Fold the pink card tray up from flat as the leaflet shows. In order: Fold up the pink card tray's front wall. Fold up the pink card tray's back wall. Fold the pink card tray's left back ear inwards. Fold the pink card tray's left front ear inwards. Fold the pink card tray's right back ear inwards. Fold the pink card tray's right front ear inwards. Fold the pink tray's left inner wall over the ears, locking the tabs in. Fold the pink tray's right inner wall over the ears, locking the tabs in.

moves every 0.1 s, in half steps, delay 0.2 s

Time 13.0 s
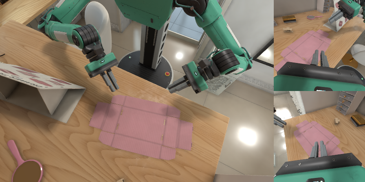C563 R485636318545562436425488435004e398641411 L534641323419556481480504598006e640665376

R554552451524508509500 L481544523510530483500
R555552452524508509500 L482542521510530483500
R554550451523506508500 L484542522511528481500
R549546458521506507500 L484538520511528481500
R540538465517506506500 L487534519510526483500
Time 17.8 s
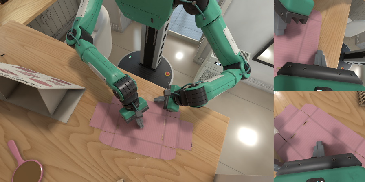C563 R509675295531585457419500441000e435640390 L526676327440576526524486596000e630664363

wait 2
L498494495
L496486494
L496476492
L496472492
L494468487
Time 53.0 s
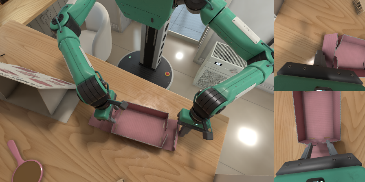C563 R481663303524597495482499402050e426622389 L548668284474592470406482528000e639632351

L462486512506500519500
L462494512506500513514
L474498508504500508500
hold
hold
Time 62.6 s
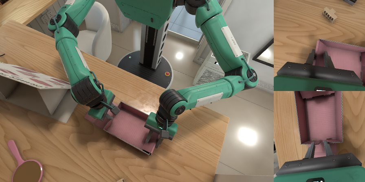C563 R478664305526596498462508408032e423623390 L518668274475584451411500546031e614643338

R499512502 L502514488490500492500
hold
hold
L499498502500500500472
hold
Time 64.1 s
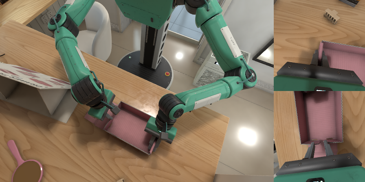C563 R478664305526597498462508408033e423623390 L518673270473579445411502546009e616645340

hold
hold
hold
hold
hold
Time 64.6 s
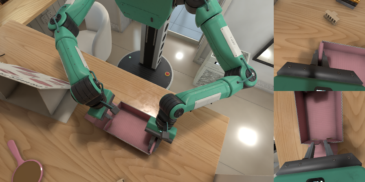C563 R478664306526596498462509408033e424623390 L518673270472578444411501546009e616645340

hold
L499536496485500507500
L499540496482500508500
L499544496480500508500
L499546496478500509500
hold
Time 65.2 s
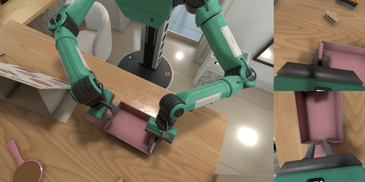C563 R478664306526596498462509408033e424623390 L518673270472577443411501546009e617645340

hold
hold
hold
hold
hold
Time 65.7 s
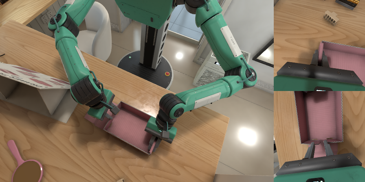C563 R478664306526596498462509408033e424623390 L518673270471577443411501546009e617645340

hold
hold
hold
hold
R501514498502500501497 L501538496484500503500
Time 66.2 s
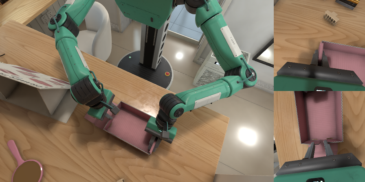C563 R478664306526596498462509408033e424623390 L518673270472577443411501546009e617645340

R501516498 L503530497487500495500
L505524498488500492500
R501514498499502502500 L506520496487500489500
L506524496484500490500
R500516500 L504528495484500496500
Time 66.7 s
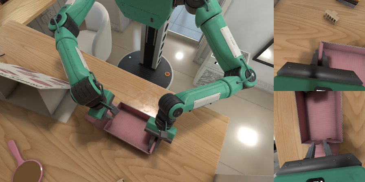C563 R478664306527596499462510408029e424623390 L518673270474578443412504547010e616645340

R500516500499500502503 L504530495484498498500
R500516500499500502503 L504532495483498500500
R500514500501500503503
hold
hold
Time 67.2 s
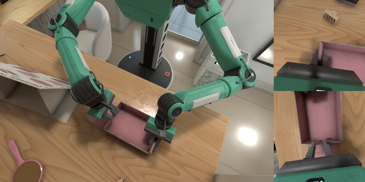C563 R478664306526596498462509408029e424623390 L518673270475578442412507547011e616645340

R503514499500500500500 L504534495483498500500
hold
hold
R500494500497516501500 L501526496490498503500e507508509
R497474501495530502500 L501518498498498506500e507500505
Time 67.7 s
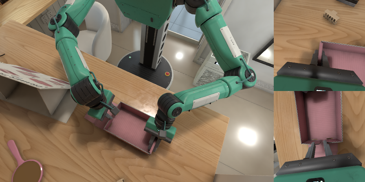C563 R478664306526596499462509408029e424623390 L518673270475578442412507547011e616645340

R492466504493536502500 L500516500498498506500e504504506
R487468506492538499491
R484478509492538499500
R481488510494538500495 L503516497
R482494508494538500500 L513516492
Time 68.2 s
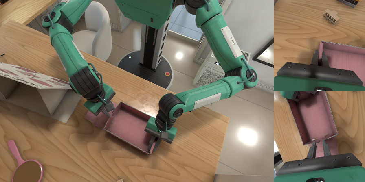C563 R476658306524596487438505422023e417621393 L518673270473578444411503546009e616644340

R480498510494538500495 L527516484
R481498510494538500500 L535516480
R482500508494536500496 L532516482
R482500508493536502500e483510513 L521516488
R478502509493538502500e486510510
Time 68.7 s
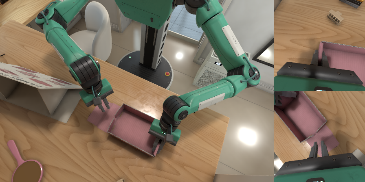C563 R471656309517595474415501448008e409622397 L523673268474579444411503546009e619643341

R480504510493538502500e488510509
R480506510495538502492
R479510512495538502500
R477512511494538504500
R477514511494536506500
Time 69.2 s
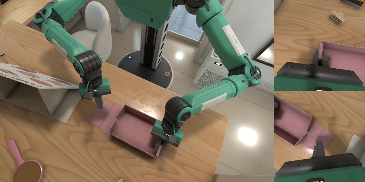C563 R465657311505593464402497480000e405624401 L524673267474579444411503546009e620643341

R477518511494536506500
R475522510495536507500
R475526510495538509500
R474526512495538509500
R476530513495536509500
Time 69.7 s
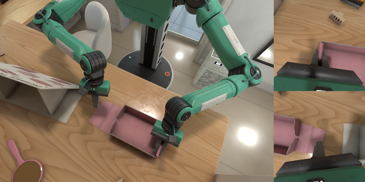C563 R459662314487591461401492513000e403626402 L524673267474579444411503545009e620643341

R474534512495536509500
R477540511495534509500
R485542507498522506500
R497540503
R507528498500502500500
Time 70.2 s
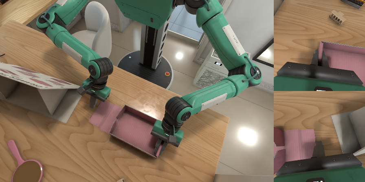C563 R452671316468587463411486545000e404630402 L524673267474579444411503545009e620643341

R513514494
R518508492
R523508489
R520508490
R513508494
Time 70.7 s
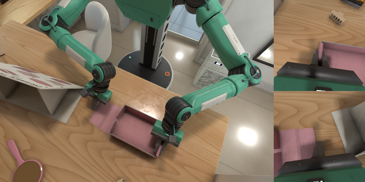C563 R454675316466587464413485547000e406633402 L524673267474579444411503546009e620643341

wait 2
R507504498 L502520494
R503500499 L502522494
R503492499496494492500
R505482498493492489500
R507474498492494487500
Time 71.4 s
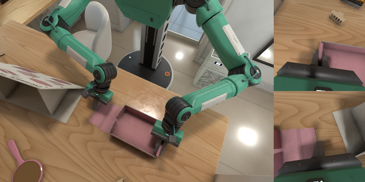C563 R454675316466587465413485547000e407632401 L524673267474579444411503546009e620643341

R512470496493498485500
R517468493494500487500
R522466491495498490500
R528464487496498492500
R533468484497498490500
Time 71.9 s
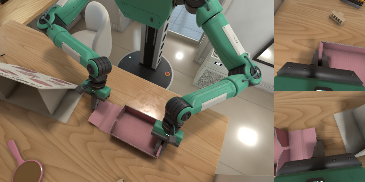C563 R455670315476588459411497545000e404632403 L524673267474578444411503546009e620643341

R536480483492500482500
R533494484487500472500
R535510480485498469500
R531520477487498472500
R518532479490498481500
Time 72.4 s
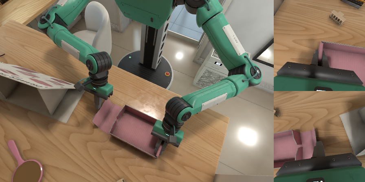C563 R462663312488588453411511545000e405632403 L524673267474578444411503546009e620643341

R504536482493500489500
R498528487
R503508492
R510488489
R516472485
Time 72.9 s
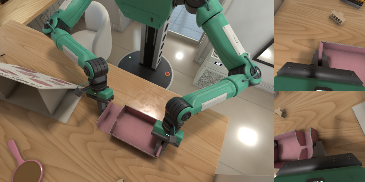C563 R465670307501585447414527543000e405640405 L524673267474578444411503546009e620643341

R522466480
R528466480500498500510
R531472479500498500509
R533478478498500499527 L499524497494504500500
R535488479
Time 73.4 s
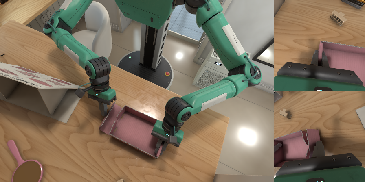C563 R469664304501585447414527543001e409637401 L525673267474578443411503545009e620643341

R537494479
R524500485
hold
hold
hold
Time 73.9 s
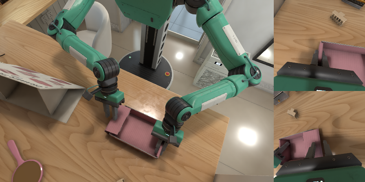C563 R478660300501585447414528542028e416634396 L525673267474578444410503545009e620643341

R512504490501498498503
R524506481501498498505
R530512477499500504500
R523514478498502512500
R511518481501502522500
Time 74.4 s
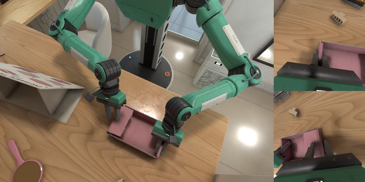C563 R480660298503585447414529542033e418634395 L525673267474578444411503545009e620643341

R500520481505502527500
R491524484508502532500
R488522487506500530500
R490516492503500520500
hold
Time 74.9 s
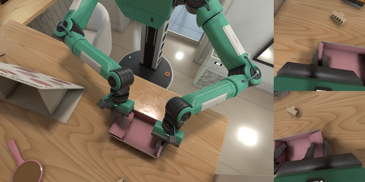C563 R483665293486585449411512543033e428630390 L525673267474578444411503545009e620643341

hold
hold
R491512497501500509500
R484522492501500515503
R481526489501500520500
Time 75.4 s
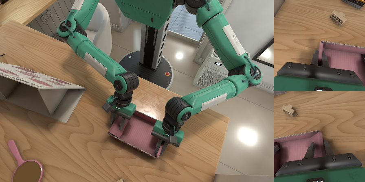C563 R482667292479584450410503543033e431628388 L525673267474579444411503545009e620643341

R481524489501500520500
R487514493502500513500
R488510498
R487508500501502503475
hold
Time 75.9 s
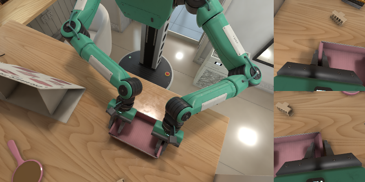C563 R480671290468580450410491542034e435628387 L525673267474579444411503545009e620643341

hold
hold
R496512499499502502500
R496518499492502499500
R494524498486502497496
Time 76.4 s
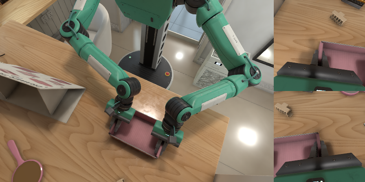C563 R479671290468580449410491542012e434628387 L525673267474579444411503545009e620643341

R492530497484502496500
R492530497488500498503
R491534497490500503497e488512509
R492536497492500506500e494506504
hold
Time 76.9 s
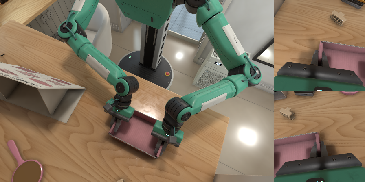C563 R479672290472576442410501543013e430631389 L525673267474579444411503545009e620643341

hold
hold
R491534497
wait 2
R494516500494500504500 L501510498496502499500
R495502502497500501517 L500500500499500496517
R497498503497500501500 L500498500
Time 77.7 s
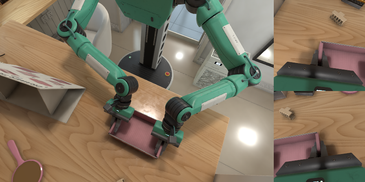C563 R479672290473577442410501543009e430629389 L525673267474579444411503545009e619643341

hold
hold
hold
hold
hold
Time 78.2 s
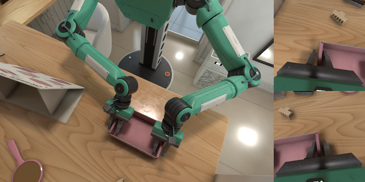C563 R478672290472577443410500544026e429629389 L525673266476579444411504545026e619643341

hold
R501486509498500499504 L502484507498500499504
R502472511 L504470512
R503474510 L503474510
R502490507 L500488506499500502500
L499498502
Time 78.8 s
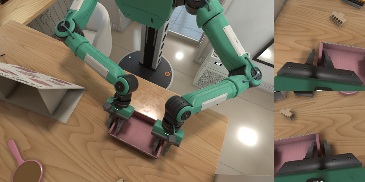C563 R479669291472577443410500544030e428628389 L525670267476579444411505545030e620641341

hold
hold
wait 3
R501498504 L499496504
hold
hold
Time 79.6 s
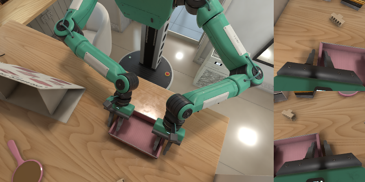C563 R479668291472577442410501544030e428627389 L525669268476579443411505545030e621641341

hold
R504472512503500499506 L498514499500498489500
R508446520508500496517 L495526496500496483478
R511426529510500495500 L494520498500498487500
R514422537510500497513 L497506501
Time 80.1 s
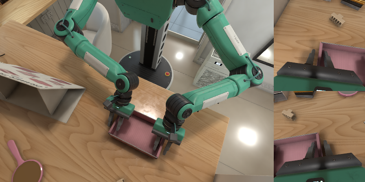C563 R479666292473577443410500544036e427627389 L525670268478579443411507544030e620641340

R522418546507498498500 L503510503498500506500
R526424552504500499510 L502518501495500513500
R523436549 L503524499493500514497
R520450539500500500500 L503532499493500513497
R510472520 L503536499494500506500
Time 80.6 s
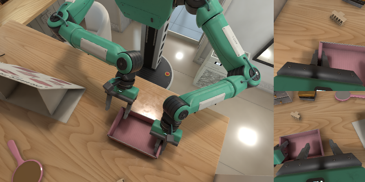C563 R484646302475582448410500543070e426617388 L524672267477578442410505544010e619643341

L503540499490500505500
L501542498
hold
hold
hold
